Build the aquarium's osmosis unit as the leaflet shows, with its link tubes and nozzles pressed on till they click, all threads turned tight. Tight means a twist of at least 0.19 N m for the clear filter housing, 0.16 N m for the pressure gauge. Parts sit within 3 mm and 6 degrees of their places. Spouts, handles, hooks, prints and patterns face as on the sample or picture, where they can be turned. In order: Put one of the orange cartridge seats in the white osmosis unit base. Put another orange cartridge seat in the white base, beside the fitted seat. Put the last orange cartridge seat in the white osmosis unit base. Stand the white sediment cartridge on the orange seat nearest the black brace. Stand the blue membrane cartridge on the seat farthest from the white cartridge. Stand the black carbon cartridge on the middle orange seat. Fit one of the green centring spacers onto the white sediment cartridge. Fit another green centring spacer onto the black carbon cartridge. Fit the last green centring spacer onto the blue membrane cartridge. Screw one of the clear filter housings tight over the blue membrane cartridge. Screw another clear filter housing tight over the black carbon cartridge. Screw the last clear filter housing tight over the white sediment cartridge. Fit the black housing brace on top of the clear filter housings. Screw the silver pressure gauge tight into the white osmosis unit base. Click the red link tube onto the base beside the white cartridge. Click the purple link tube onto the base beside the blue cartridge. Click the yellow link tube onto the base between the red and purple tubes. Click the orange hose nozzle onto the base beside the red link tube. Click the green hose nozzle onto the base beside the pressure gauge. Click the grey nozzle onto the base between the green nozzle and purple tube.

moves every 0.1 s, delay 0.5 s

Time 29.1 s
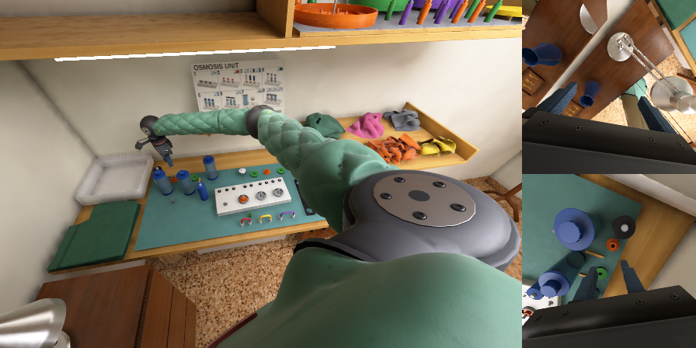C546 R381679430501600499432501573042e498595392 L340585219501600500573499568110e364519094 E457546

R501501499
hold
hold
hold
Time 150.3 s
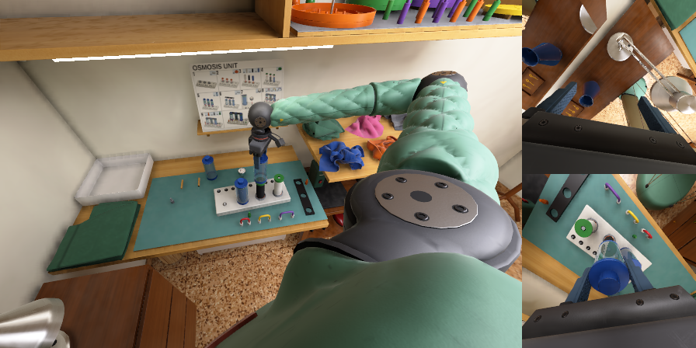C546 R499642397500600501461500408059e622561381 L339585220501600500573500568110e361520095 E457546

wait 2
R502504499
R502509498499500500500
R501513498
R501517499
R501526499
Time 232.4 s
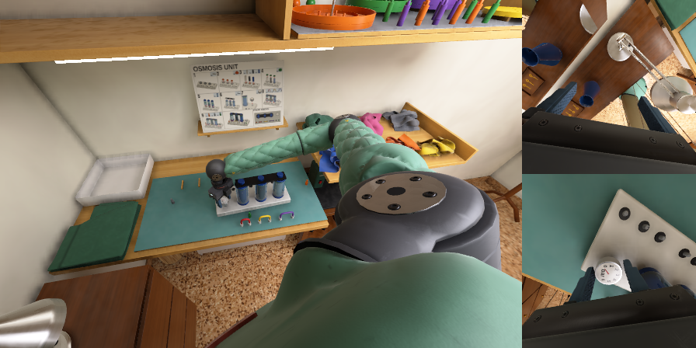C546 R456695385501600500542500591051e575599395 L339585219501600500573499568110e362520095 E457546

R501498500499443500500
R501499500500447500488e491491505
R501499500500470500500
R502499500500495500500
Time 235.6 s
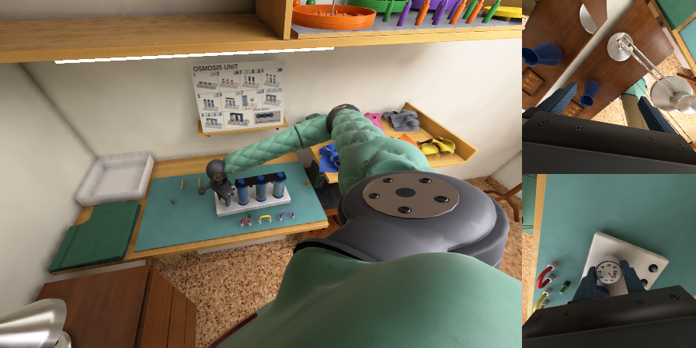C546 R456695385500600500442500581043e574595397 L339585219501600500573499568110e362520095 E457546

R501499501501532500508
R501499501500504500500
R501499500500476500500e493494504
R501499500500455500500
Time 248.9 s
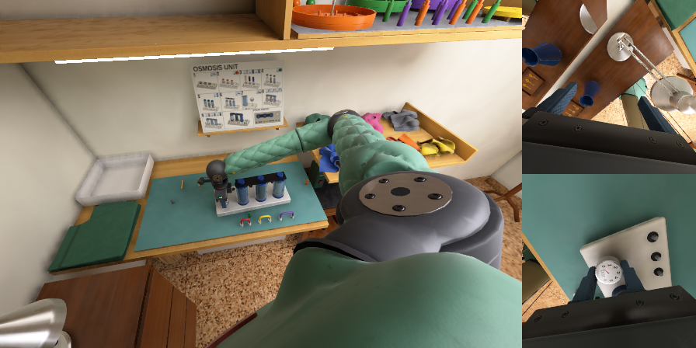C546 R456696385500600500521500598043e575598396 L339585219501600500573499568110e362520095 E457546

R501499501500454500500
R501499501500444500500
R501499501500443501500e492490505
R501499500500443501500
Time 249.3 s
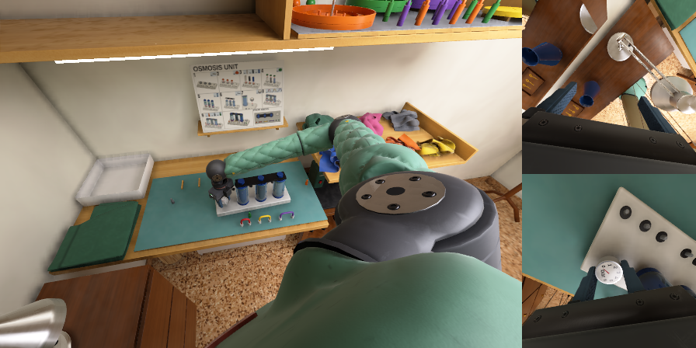C546 R456696385501600500554500584043e576601394 L339585219501600500573499568110e362520095 E457546

R502499499500444500500
R502499499500443500500e490489506
R502499500500447500487
R501498500500468500500
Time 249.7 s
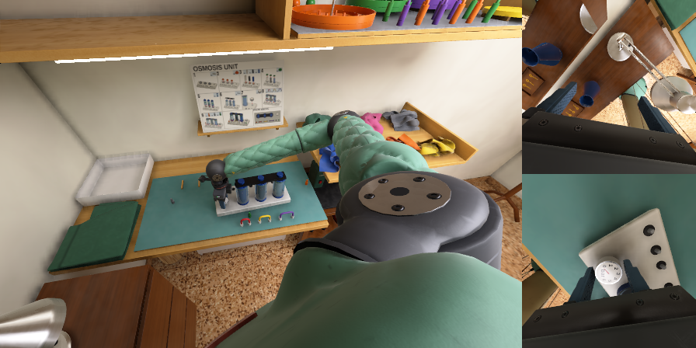C546 R456696385500600500483500599052e574596396 L339585219501600500573499568110e362520095 E457546

R501499500500495500500
R501499500500524500500
R501499500500545500500
R501499500500554500500
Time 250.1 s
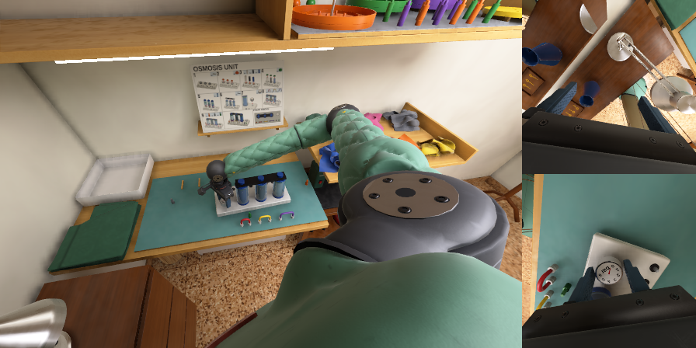C546 R456696385500600500413500550043e572591398 L339586219501600500573499568110e362520095 E457546

R501499500500556500500e501512496
R501499500500557500500
R501499500500557500500
R501499500500557500500e500511496
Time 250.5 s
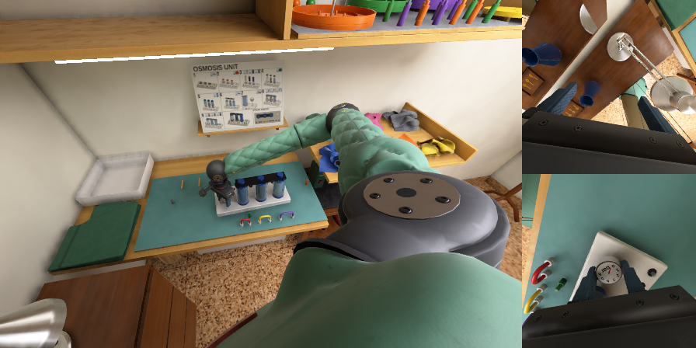C546 R456696385500600500434500575043e573593397 L339586219501600500573499568110e362520095 E457546

R501499500500553500500
R501499501500532500500
R501499501500512500500
hold
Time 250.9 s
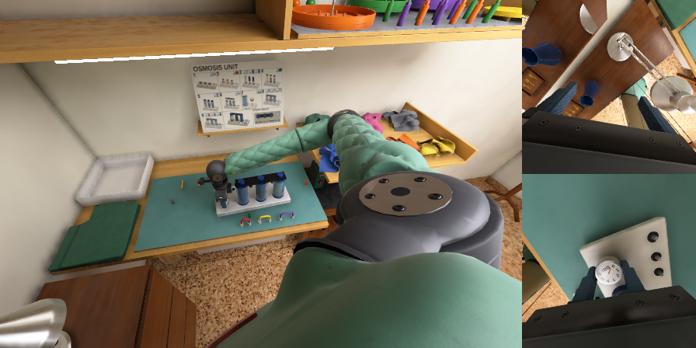C546 R456696385500600500511500599043e575598395 L339585219501600500573499568110e362520095 E457546

hold
R501499501501498500510
R501499501501493500508
R501499501500474500500
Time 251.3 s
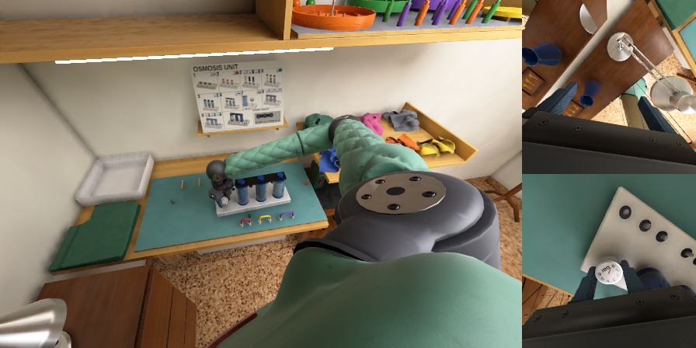C546 R456696385500600500558500582043e575601394 L339586219501600500573499568110e362520095 E457546

R502499500500454500500e492492505
R502499499500445500500
R501498499500443500500
R501499500500444500500e491490506
R502499500500444500500
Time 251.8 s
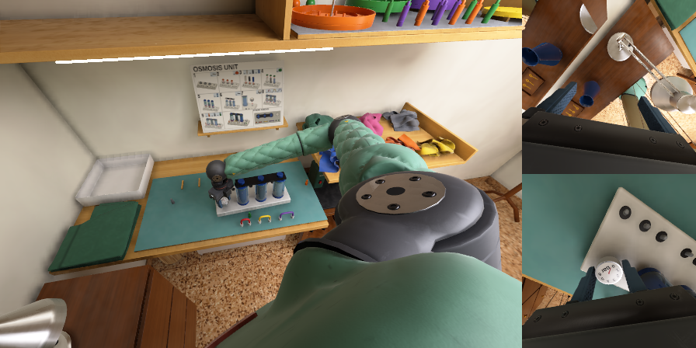C546 R456696386500600500550499586051e575600395 L339586219501600500573499568110e362520095 E457546

R501499500499445500500
R501499500499448500488
R502499500500468500500
R502498500500496500500
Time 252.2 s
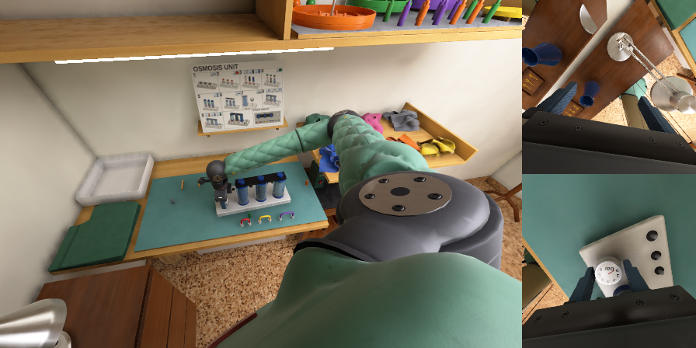C546 R456696385500600501472500596051e573595397 L339586219501600500573499568110e362520095 E457546

R501499500500524500500e496503500
R501499500500545500500
R501499500500555500500
R501499500500557500500
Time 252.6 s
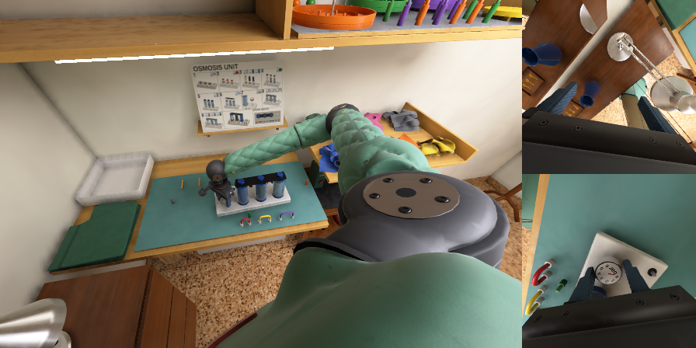C546 R456696385500600500413500550050e572592398 L339585219501600500573499568110e362520095 E457546

R501499500500557500500e500511496
R501499500500557501500
R501499500501557500500
R501499500501553500510
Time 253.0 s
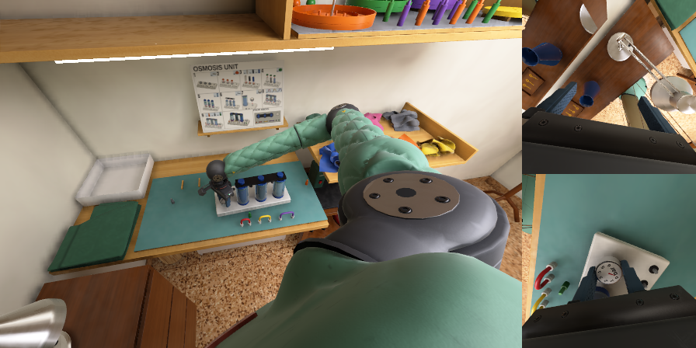C546 R456696385500600500450500587043e573594397 L339585219501600500573499568110e362520095 E457546

R501499501500531501509
R501499501500505501500
R501499501501476500500e493493505
R501499500501455500500
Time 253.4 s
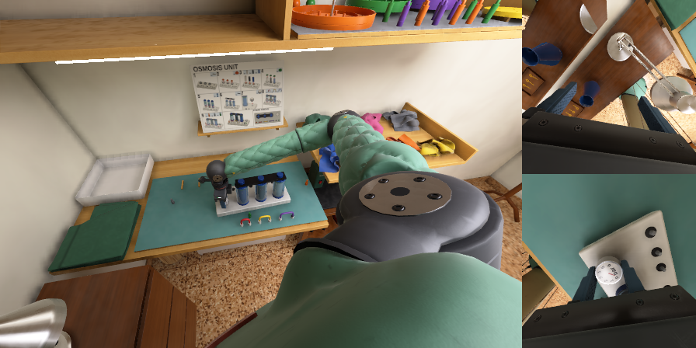C546 R456696385500600500521500598043e575599395 L339586219501600500573499568110e362520095 E457546

R501498499500445500500
R502499499499444500500
R502499500500443500500
R502499500500443500500e490489506
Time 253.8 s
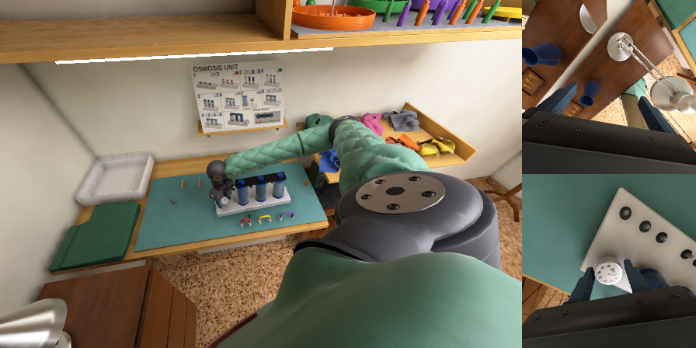C546 R456696385500600500543500590052e575600395 L339586219501600500573499568110e362520095 E457546

R501499500500444500500
R501499500500448500487
R501499499500469500500
R501498500500495500500
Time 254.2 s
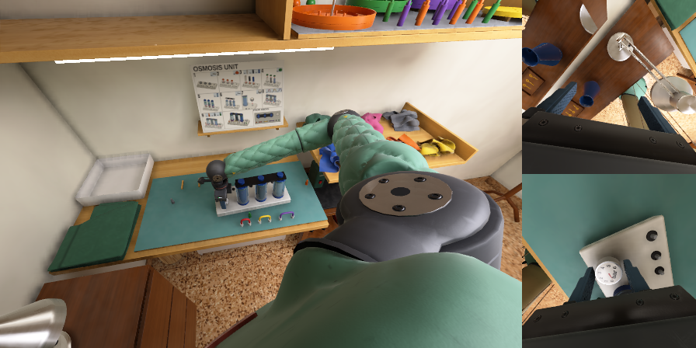C546 R456696385500600500473500596052e574595397 L339586219501600500573499568110e362520095 E457546

R501499500500524500500
R501499500500545500500
R501499500500554500500e499510497
R501499500500556500500
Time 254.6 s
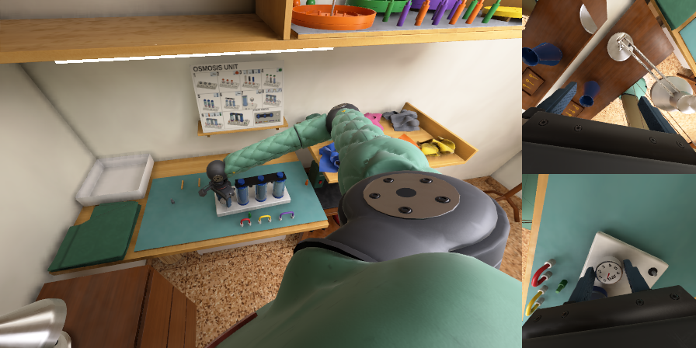C546 R456696385500600501412500548043e572591398 L339586219501600500573499568110e362520095 E457546

R501499500500556500500
R501499500500556500500
R501499500500556501500e500511496
R501499500500552501510
